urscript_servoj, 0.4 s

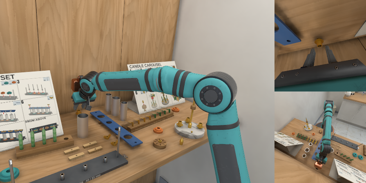R joints -8 15 89 -19 41 30, 935 74 54, 60 -13 -79, 20 98 0, 35. Camera 56 700 517, 59 -74 -32, -77 -64 8
servoj([-0.1379, 0.2662, 1.5473, -0.3232, 0.7165, 0.5197])
rq_move(175)

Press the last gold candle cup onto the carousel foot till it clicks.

servoj([-0.1357, 0.2741, 1.5796, -0.3373, 0.6787, 0.5373])
